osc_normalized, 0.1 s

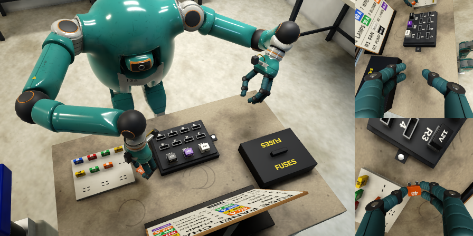R 557 -120 62, 1 0 -100, 85 53 1, 25, tips 0 -21 145, 12 20 146, -12 22 147. L 466 303 152, 28 -56 -78, -96 -10 -27, 32, tips 0 25 145, 12 -24 147, -12 -24 147. Base. Camera 948 -156 814, -57 23 -79, 35 94 1

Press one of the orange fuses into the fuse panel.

[0.000, 0.000, 0.000, 0.000, 0.000, 0.000, 0.84, 0.000, 0.000, 0.000, 0.000, 0.000, 0.000, 0.000, 0.000, 0.000, 0.000, 0.000, 0.000, 0.000, 0.000, 0.000, 0.49, 0.000, 0.000, 0.000, 0.000, 0.000, 0.000, 0.000, 0.000, 0.000, 0.000, 0.000, 0.000]
